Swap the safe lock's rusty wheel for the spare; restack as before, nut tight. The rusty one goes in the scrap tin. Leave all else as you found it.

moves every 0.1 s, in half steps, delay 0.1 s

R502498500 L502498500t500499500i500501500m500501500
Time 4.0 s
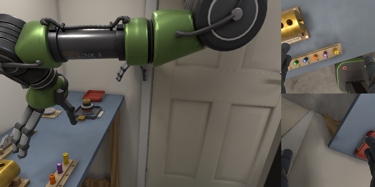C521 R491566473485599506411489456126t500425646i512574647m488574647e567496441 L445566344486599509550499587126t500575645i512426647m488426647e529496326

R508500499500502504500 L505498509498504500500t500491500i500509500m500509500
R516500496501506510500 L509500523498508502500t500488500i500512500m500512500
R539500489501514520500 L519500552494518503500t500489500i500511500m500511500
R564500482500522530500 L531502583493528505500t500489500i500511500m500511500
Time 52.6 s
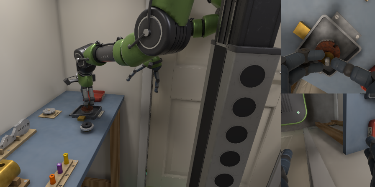C521 R505569459466594504407466510126t500425646i512574647m488574647e590488450 L443584430500600500452500588010t500513628i512486631m488486631e512504357

L433448489t500494497
L401468486t500494496
L385486482t500493496i500506497m500506497
L379502482
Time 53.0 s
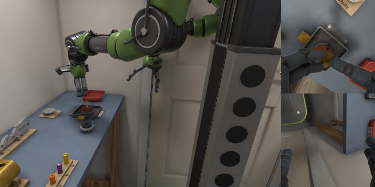C521 R505569460466594504407466510126t500425646i512574647m488574647e590488450 L434574429500600500452500588010t500513628i512486631m488486631e508504359

L379514482
L385528482
L397540484
L425546486
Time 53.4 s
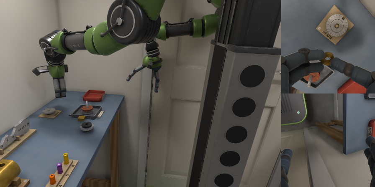C521 R505569460466594504407466510126t500425646i512574647m488574647e590488450 L412577426501600500452500588010t500513628i512486631m488486631e488497367

L453544491
L479530494
hold
L500504498
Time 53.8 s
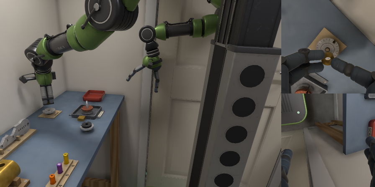C521 R505569460466594504407466510126t500425646i512574647m488574647e590488450 L403584425500600500452500588010t500513628i512486631m488486631e480492371

hold
hold
hold
L502514498
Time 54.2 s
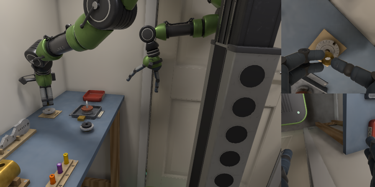C521 R505569460466594504407466510126t500425646i512574647m488574647e590488450 L404584425500600500452500588010t500513628i512486631m488486631e480492371

L504528498
L504534498
L504532498
hold
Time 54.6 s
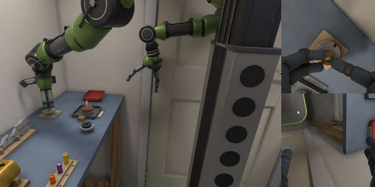C521 R505569460466594504407466510126t500425646i512574647m488574647e590488450 L404588425500600500452500588010t500513628i512486631m488486631e478490372

L502510498
hold
hold
hold
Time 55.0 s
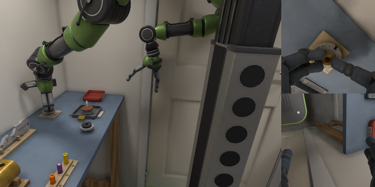C521 R505569460466594504407466510126t500425646i512574647m488574647e590488450 L404590425500600500452500588010t500513628i512486631m488486631e476489373

hold
L502500498t500496498i500503499m500503499
L502498498t500499500i500501500m500501500
Lt500502500i500499500m500499500
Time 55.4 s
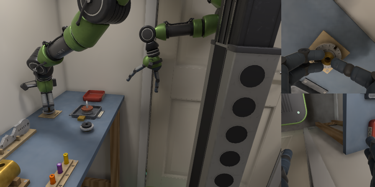C521 R505569460466594504407466510126t500425646i512574647m488574647e590488450 L404590425500600500452500588010t500513628i512486631m488486631e476489373

L502494498t500503500i500497500m500497500
L502478498t500505500i500495500m500495500
L506458499t500505501i500495500m500495500
L522436502t500504501
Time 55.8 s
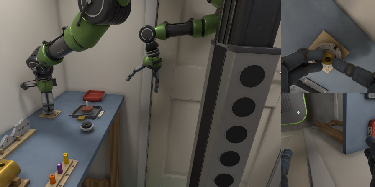C521 R505569460466594504407466510126t500425646i512574647m488574647e590488450 L404589425500600500452500588015t500515628i512484631m488484631e477489372

L538424504t500503501
L546430503
L544444502
L530466501
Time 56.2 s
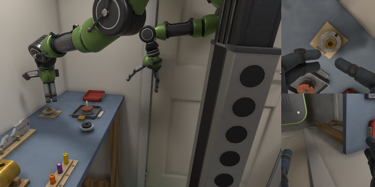C521 R505569460466594504407466510126t500425646i512574647m488574647e590488450 L408579425500600500452500588022t500519629i512480631m488480631e487496368

Lt500501500
hold
hold
hold
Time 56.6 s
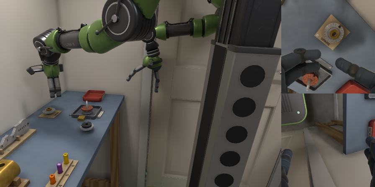C521 R505569460466594504407466510126t500425646i512574647m488574647e590488450 L412575426500600500452500588023t500520629i512480631m488480631e492498366

hold
Lt500502503i500498502m500498502
Lt500514512i500487511m500487511
Lt500534518i500467517m500467517
Lt500546514i500458514m500458514
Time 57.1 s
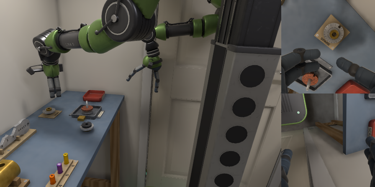C521 R505569460466594504407466510126t500425646i512574647m488574647e590488450 L412575426500600500452500588030t500524633i512477635m488477635e491498366

Lt500539505i500463505m500463505
Li500478500m500478500
Lt500510498i500486498m500486498
hold
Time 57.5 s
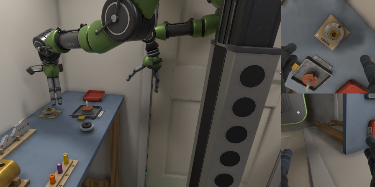C521 R505569460466594504407466510126t500425646i512574647m488574647e590488450 L412575426500600500452500588124t500572646i512431648m488431648e491498366

hold
L522492502t500492500i500509500m500509500
L546486507t500488500i500512500m500512500
L581486510i500511499
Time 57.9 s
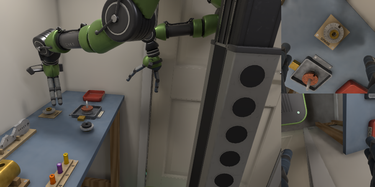C521 R505569460466594504407466510126t500425646i512574647m488574647e590488450 L413574426500600500452500588123t500570646i512431648m488431648e494499365

L607490513t500490499i500509499m500509499
L625500515t500490499i500510499m500510499
L629508517t500489500i500512500m500511500
L607522515t500488500i500512500m500512500
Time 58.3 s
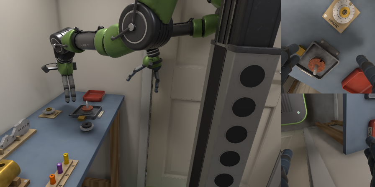C521 R505569460466594504407466510126t500425646i512574647m488574647e590488450 L428573428500600500452500588099t500559646i512443647m488443647e504503361

L579534510t500488500i500513500m500512500
L546542505t500488500i500512500m500512500
L522546502t500499500i500501500m500501500
L506546501t500495500i500504500m500504500
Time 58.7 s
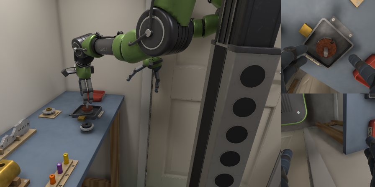C521 R505569460466594504407466510126t500425646i512574647m488574647e590488450 L443578430500600500452500588068t500543646i512459646m488458647e512505356

L502544500i500503500m500503500
L500542498t500495500i500505500m500505500
L502538498t500499500i500501500m500501500
L500526498t500494499i500505499m500505499
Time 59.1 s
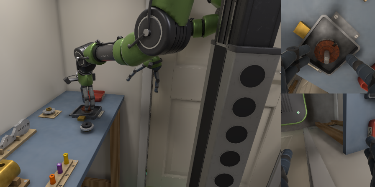C521 R505569460466594504407466510126t500425646i512574647m488574647e590488450 L443585431500600500452500588063t500540646i512461646m488460647e511504358

Lt500498500i500501500m500502500
Lt500495500i500504500m500504500
Lt500501500i500499500m500500501
L502500500
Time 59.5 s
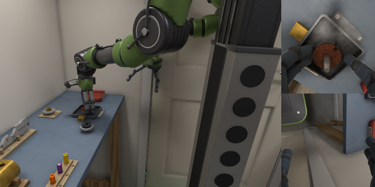C521 R505569460466594504407466510126t500425646i512574647m488574647e590488450 L443589430500600500452500588055t500536645i512464646m488464647e510504358

Li500499500m500499500
Lt500491500i500509500m500509499
Lt500488500i500512500m500512499
Lt500488500i500512500m500512500
Lt500500499i500501500m500501500
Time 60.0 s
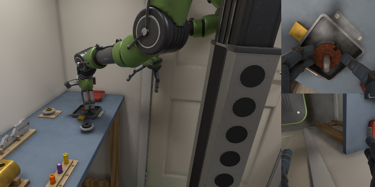C521 R505569460466594504407466510126t500425646i512574647m488574647e590488450 L443589431500600500452500588044t500530646i512469647m488470646e510504358

Lt500497499i500502499m500502499
Lt500493497i500505498m500504498
L500490498
L500472498t500491498i500507499m500507499
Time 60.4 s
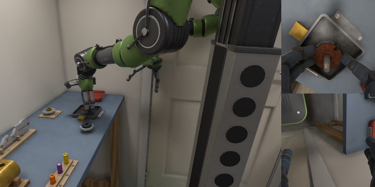C521 R505569460466594504407466510126t500425646i512574647m488574647e590488450 L443589430500600500452500588043t500530645i512470646m488470646e510504358

L500450498t500492499
L502430498
L503428512498506504500
L502438538497516508500
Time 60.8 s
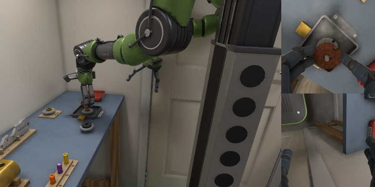C521 R505569460466594504407466510126t500425646i512574647m488574647e590488450 L443580430500600500452500588043t500529645i512470646m488470646e512505357

L502458562497528514500
L502474577498534518500
L504488583498538520500
L503492585498538520500
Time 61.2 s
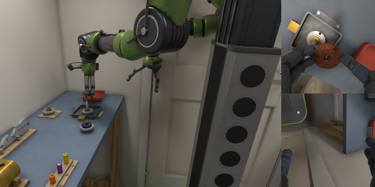C521 R505569460466594504407466510126t500425646i512574647m488574647e590488450 L443574440492600499466498594043t500530645i512470646m488470646e511504360

L503496585498538520500
L504500583498538520500
L504502583498538520500
L503506585498540520500
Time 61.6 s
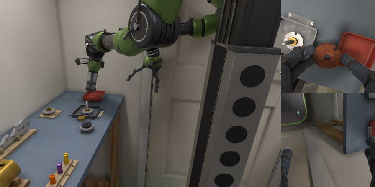C521 R505569460466594504407466510126t500425646i512574647m488574647e590488450 L443573455480598500488497599043t500530645i512470646m488470646e507502368

L504510583498538520500
L504514581498538520500
L505520571498534518500
L503526555499526514500
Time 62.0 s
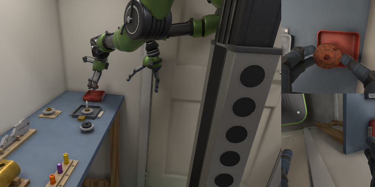C521 R505569460466594504407466510126t500425646i512574647m488574647e590488450 L443576469469595504511499599043t500530645i512470646m488470646e503498378

L503524534501518510500
L502514516
hold
hold
